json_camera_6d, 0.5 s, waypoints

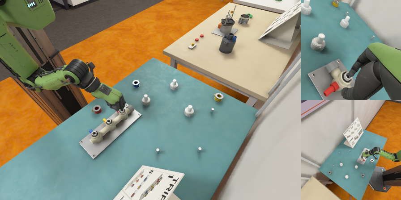R -149 30 702, 4 63 77, 96 18 -19, 15, tips 15 26 124, 16 69 125, 6 43 74, -10 40 66. Base. Camera 641, -4 -63 -77
{"arm": {"position": [-0.149, 0.030, 0.702], "rotation": [0.261, -0.755, 0.602, 0.965, 0.178, -0.195], "gripper": 0.015, "thumb": [0.015, 0.026, 0.124], "index": [0.016, 0.069, 0.125], "middle": [0.006, 0.043, 0.074], "ring": [-0.010, 0.040, 0.066]}, "base": [0.000, 0.000, 0.000]}

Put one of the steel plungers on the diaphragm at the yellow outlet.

{"arm": {"position": [-0.070, 0.079, 0.636], "rotation": [0.424, -0.713, 0.558, 0.905, 0.307, -0.295], "gripper": 0.008, "thumb": [0.015, 0.031, 0.124], "index": [0.016, 0.064, 0.125], "middle": [0.006, 0.044, 0.073], "ring": [-0.010, 0.040, 0.065]}, "base": [0.000, 0.000, 0.001]}
